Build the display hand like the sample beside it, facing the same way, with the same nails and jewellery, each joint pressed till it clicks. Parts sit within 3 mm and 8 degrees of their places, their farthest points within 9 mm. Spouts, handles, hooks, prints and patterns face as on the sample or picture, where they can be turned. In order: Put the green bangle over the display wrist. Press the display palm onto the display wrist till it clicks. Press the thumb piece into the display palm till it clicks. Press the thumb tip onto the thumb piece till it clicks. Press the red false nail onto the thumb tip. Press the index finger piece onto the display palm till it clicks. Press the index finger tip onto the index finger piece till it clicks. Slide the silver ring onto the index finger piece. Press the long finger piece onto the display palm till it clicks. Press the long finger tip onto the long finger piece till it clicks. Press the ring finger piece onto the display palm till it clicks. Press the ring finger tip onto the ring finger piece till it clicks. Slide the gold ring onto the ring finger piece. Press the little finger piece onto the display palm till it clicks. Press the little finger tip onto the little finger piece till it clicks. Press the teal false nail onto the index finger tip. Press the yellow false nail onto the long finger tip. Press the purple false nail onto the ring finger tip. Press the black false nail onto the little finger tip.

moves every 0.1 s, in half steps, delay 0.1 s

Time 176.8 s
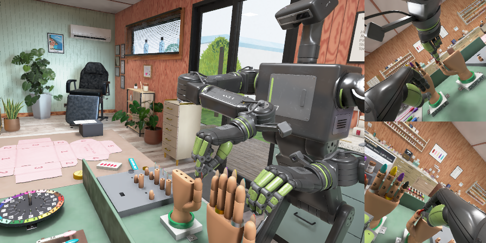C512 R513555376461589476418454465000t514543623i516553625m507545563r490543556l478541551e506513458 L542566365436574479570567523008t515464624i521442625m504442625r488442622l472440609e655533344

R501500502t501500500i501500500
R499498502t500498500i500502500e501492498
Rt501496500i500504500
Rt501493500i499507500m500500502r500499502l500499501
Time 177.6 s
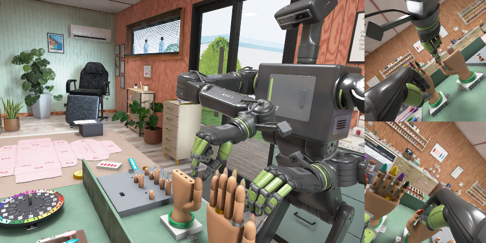C512 R513556376461589477418455464004t515533624i516562625m507543567r490541559l478540554e506512458 L541567365436574479570567523008t515464624i521442625m504442625r488442622l472440609e655533344

R501486502t500493500i500506500m500500502l501500504
R499472504i500505500
R496462509500498500500m499500502r500500502
R492462514501496498500m499500502
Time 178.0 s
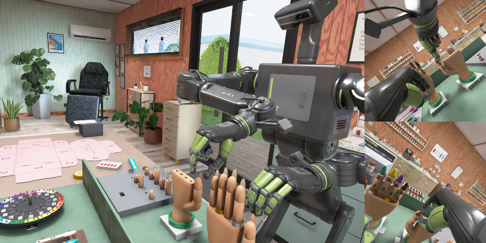C512 R513553376461589477418455464014t515526624i515568625m507543571r490542564l479539559e506511458 L541567365436574479570567523008t515464624i521442625m504442625r488442622l472440609e655533344

R483480525503494495500m500500502r500499501
R475500533504492493500m500500502r500499501e472490542
R461516546504488491500
R455522554507486489500m500501501
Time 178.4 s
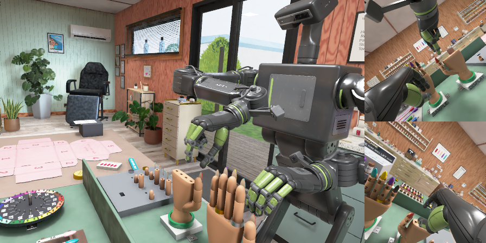C512 R510549380465591477418459460016t515525624i515569626m506543573r490541565l479539559e501508464 L541567365436574479570567523008t515464624i521442625m504442625r488442622l472440609e655533344

R451524559509484488500
R451524559510484486500
R451524559509484488500e474498590
R451524559511482489500e481494588
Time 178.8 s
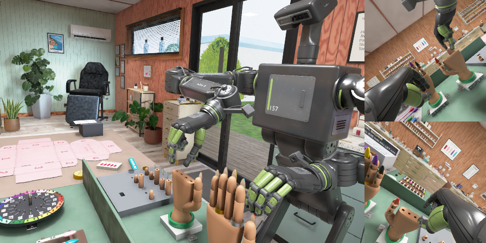C512 R500555392476595480420469448016t515525624i515569626m506544574r490541566l479539559e493509483 L541567365436574479570567523008t515464624i521442625m504442625r488442622l472440609e656533344

R451524559511482489500e485494587
R449524559511484489500
R449524559511484489500
R449522559511484490500
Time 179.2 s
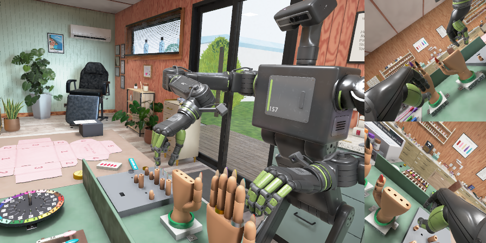C512 R488561406488598487426482435016t515525624i515569626m506544574r490541566l479539559e490508505 L541567365436574479570567523008t515464624i521442625m504442625r488442622l472440609e656534344

R451526559511484490500
R452526558513484491500e505492553
R455524552512484493500e505490543
R461524546510486494500
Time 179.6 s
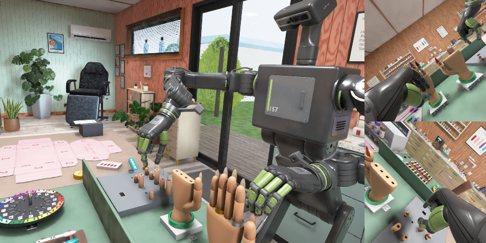C512 R479567417495600493433492426016t515525624i515569626m506544574r490541566l479539559e491508515 L541566365436574479570567523008t515464624i521442625m504442625r488442622l472440609e656533344

R472538536508490494500
R481548524505494495500
R490554514
R497552505
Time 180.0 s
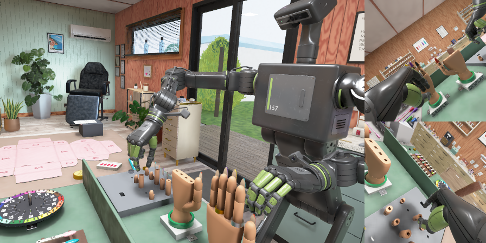C512 R472575424500600499439500421016t515525624i515569626m506544574r490541566l479539559e492509520 L541567365436574479570567523008t515464624i521442625m504442625r488442622l472440609e656533344

R501538502
R502524501
hold
R502502501
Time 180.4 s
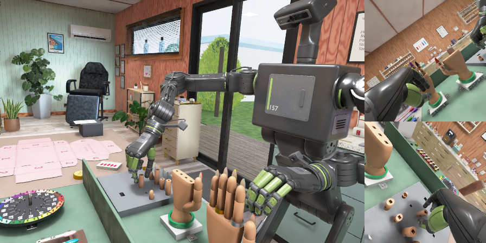C512 R472584425501600499439500421016t515525624i515569626m506544574r490541566l479539559e492514520 L541567365436574479570567523008t515464624i521442625m504442625r488442622l472440609e656533344

hold
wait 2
Rt500504500i500495500
hold
R499496502t500504500i500495500
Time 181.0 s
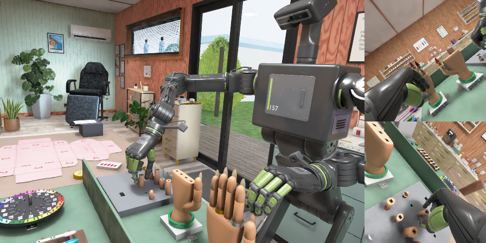C512 R472584425500600499439500421013t515527624i515566626m506544574r490541566l479539559e492514519 L541567365436574479570567523008t515464624i521442625m504442625r488442622l472440609e656533344

Rt500504500i500494500
Ri500494500
Rt500503500i501494500
Rt500501500i501497500
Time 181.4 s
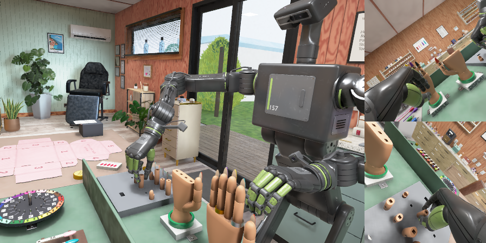C512 R472584425500600499439500421006t515531624i516560626m506544574r490541566l479539559e492514519 L541567365436574479570567523008t515464624i521442625m504442625r488442622l472440609e656533344

Rt500504499i501495498
Rt501508498i501491497m500500497r500500497l500500498
Rt501510497i501490496
R501492502t501511497i501490497m500500497r500500497l501500497
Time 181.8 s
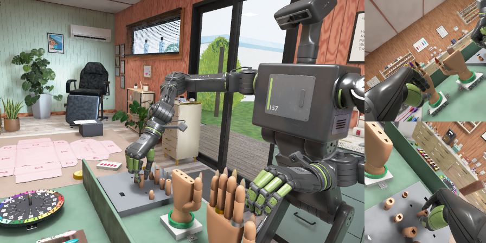C512 R472584425500600499439500421004t515531624i516558625m506544572r490541564l479539558e492514519 L541567365436574479570567523008t515464624i521442625m504442625r488442622l472440609e656533344

R502480501m500500497r500500497
R504458499t501511497i502490497m500500497l501500498e498474499
R507434496m500500497r500500497l500500498
R517422484i502489496m500500497l500500498
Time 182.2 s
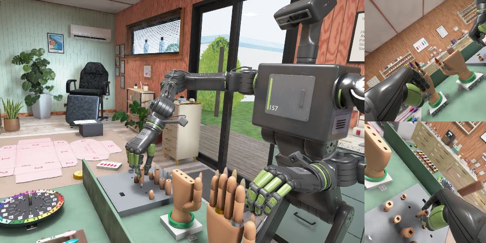C512 R472578425500600499439500421004t515532624i516558626m506544569r490540561l479539555e492511520 L541567365436574479570567523008t515464624i521442625m504442625r488442622l472440609e656533344

R530418466t501511497m500500497r500500497l500500498
R542424449m500500497l500501498
R552438437e494466436
R561448427m500501497r499501498l500501499
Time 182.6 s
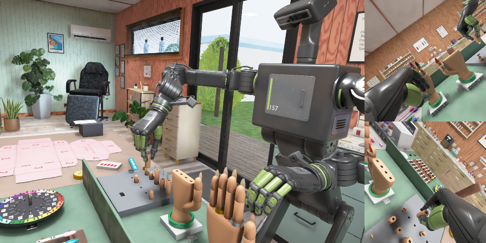C512 R479562417500600499439500421004t515532624i516557625m507544565r491540558l479540553e491505515 L541567365436574479570567523008t515464624i521442625m504442625r488442622l472440609e656533344

R563454426
R563454426
R563454426r500502499l500501499
R563456428e516470417
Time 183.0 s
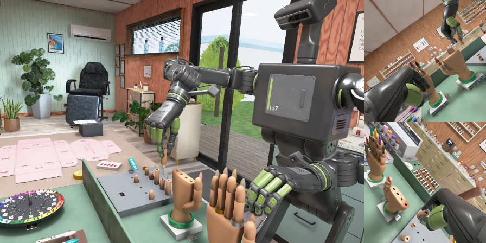C512 R493551398500600500439500421004t515532624i516557625m507545563r490542556l478541552e491498494 L541567365436574479570567523008t515464624i521442625m504442625r488442622l472440609e656533344

R560456429
R555460434
R545472446498500499500
R535494460
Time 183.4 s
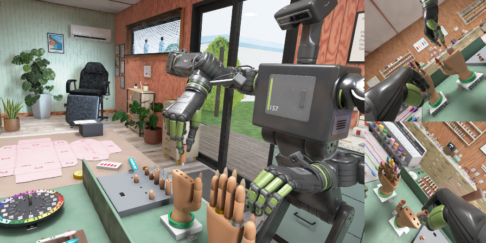C512 R504544385500600500439500421004t515532624i516557625m507545562r490543556l478542551e495493481 L542567365436574479570567523008t515464624i521442625m504442625r488442622l472440609e656533344

R523520475
R512534487
R505530497
R501518502e501504498
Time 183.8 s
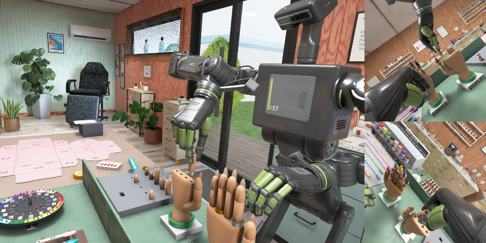C512 R509548379500600499439500421004t515532624i516557625m507545562r490543556l478542551e498495474 L541567365436574479570567523008t515464624i521442625m504442625r488442622l472440609e656533344

hold
hold
hold
hold
hold
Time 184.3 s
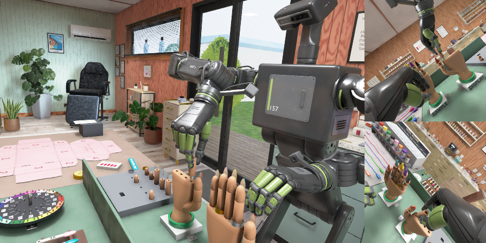C512 R509550379500600499439499421004t515532624i516557625m507545562r490543556l478542551e498496473 L541567365436574479570567523008t515464624i521442625m504442625r488442622l472440609e656533344

hold
hold
R499498504t502512497i501490497
hold
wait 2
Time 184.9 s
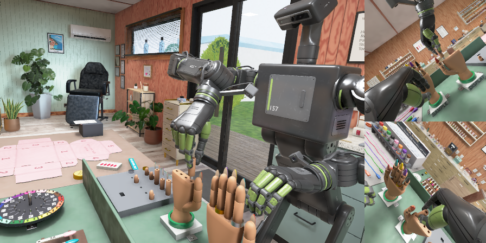C512 R508550380500600499439499421004t516533624i516558626m507545562r490543556l478542551e497496474 L541567365436574479570567523008t515464624i521442625m504442625r488442622l472440609e656533344

R501498502500498500500
R501498502501496498500
R499500502501496498500
hold
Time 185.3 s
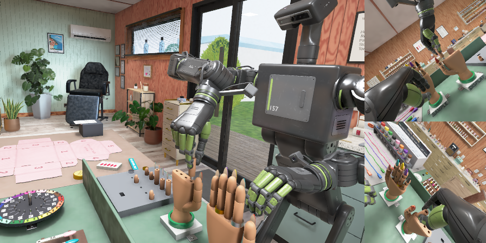C512 R509550379501600499440500420004t517533624i516559626m507545562r490543556l478542551e497496474 L541567365436574479570567523008t515464624i521442625m504442625r488442622l472440609e656533344

R499498502500498500500t500510497i502488496
hold
hold
hold
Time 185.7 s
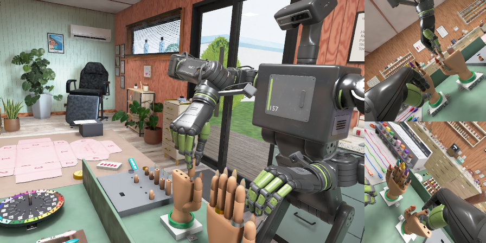C512 R508550379501600500441500419004t516533624i516558626m507545562r490543556l478542551e497496474 L541567365436574479570567523008t515464624i521442625m504442625r488442622l472440609e656533344

hold
R501498504498498501500
hold
R501500504498498499500
R501500502498498499500
R501500502498498501500
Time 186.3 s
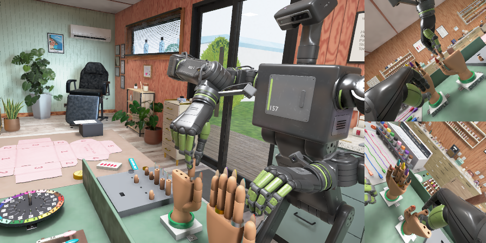C512 R508551379501600499442499418004t516533624i516558626m507545562r490543556l478542551e497496475 L541567365436574479570567523008t515464624i521442625m504442625r488442622l472440609e656533344

R501498502498496501500
R501500504
R501500504498498499500
R501504502
